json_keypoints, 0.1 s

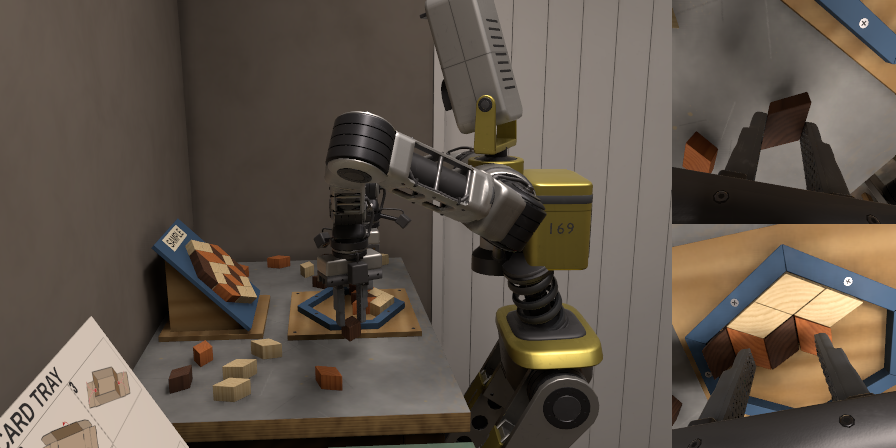R 293 -126 76, -1 0 -100, -15 99 0, 54. L 313 107 78, 0 0 -100, -88 -47 1, 32. Base. Camera 240 1313 538, 8 -97 -23, -100 -8 -2
{"right": {"points": [293.7, -126.9, 195.6, 298.2, -162.8, 75.4, 287.0, -90.1, 75.8]}, "left": {"points": [313.9, 107.8, 197.6, 290.6, 95.3, 77.8, 336.1, 119.4, 77.5]}, "base": [0.0, 0.0, 0.000]}

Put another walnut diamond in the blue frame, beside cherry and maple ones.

{"right": {"points": [292.5, -169.3, 199.6, 299.4, -206.4, 79.6, 283.4, -132.5, 79.6]}, "left": {"points": [312.3, 93.8, 212.5, 291.9, 79.6, 92.7, 331.9, 107.1, 92.4]}}
